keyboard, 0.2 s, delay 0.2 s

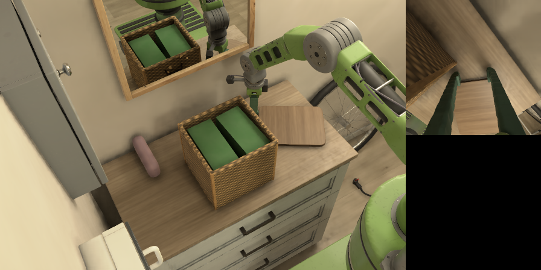R 98 1284 1025, 0 100 0, 8 0 100, 90. Camera 1307, -6 80 60, 100 8 0

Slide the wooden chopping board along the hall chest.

> d24 s2 x1
